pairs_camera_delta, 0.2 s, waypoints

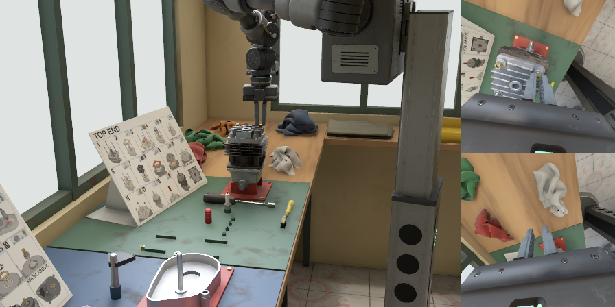R 120 -223 2015, 2 96 28, 93 9 -35, 18. L 98 -104 1768, 1 96 28, 99 3 -14, 9. Base. Camera 1435, -1 -96 -28

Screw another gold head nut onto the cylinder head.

R: position x=+0 y=+0 z=+1 | L: position x=+0 y=-1 z=+2 rotation rx=+0.4 ry=+30.1 rz=+8.7 grip=-2 | base forward=+0 left=+0 turn_left=+0.0
